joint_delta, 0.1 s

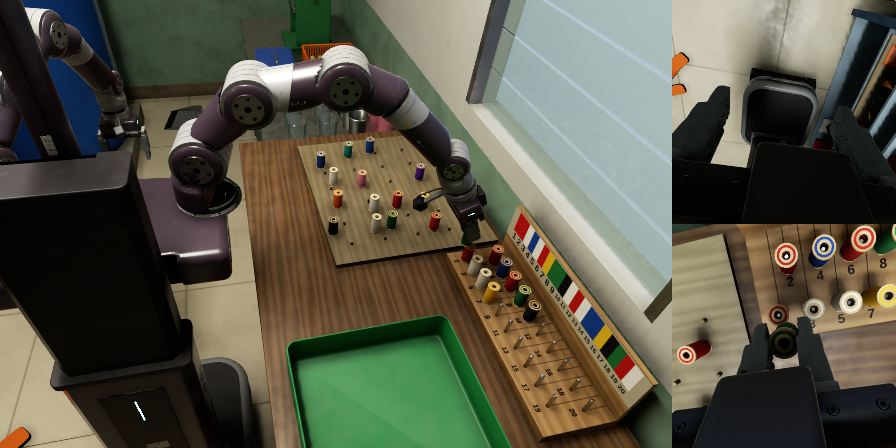R joints 101 40 26 68 8 23 -17, -32 -752 137, -2 -41 -91, -100 1 2, 25. L joints -17 55 9 81 0 36 17, 514 51 55, 0 0 -100, 0 -100 0, 94. Torso joints 773. Base. Camera -704 -254 862, 70 -19 -68, -22 -97 5

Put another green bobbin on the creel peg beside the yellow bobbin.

R556538479456510524478496 L500500500500499500501500 B500500500
